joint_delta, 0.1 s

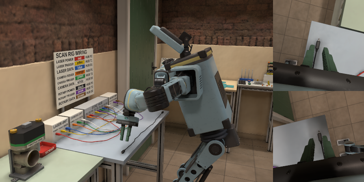R joints 114 45 -113 139 -103 100 7, 303 -260 895, -1 -43 -90, -100 1 0, 22. L joints 104 86 -103 136 -121 96 -37, 307 455 894, 0 42 -91, 100 0 0, 22. Torso joints 442. Base. Camera -213 1634 1454, 35 -91 -23, -93 -36 1

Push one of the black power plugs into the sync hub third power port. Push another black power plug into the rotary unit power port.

R497499494498494496500500 L496499497496495494499500 B500500500
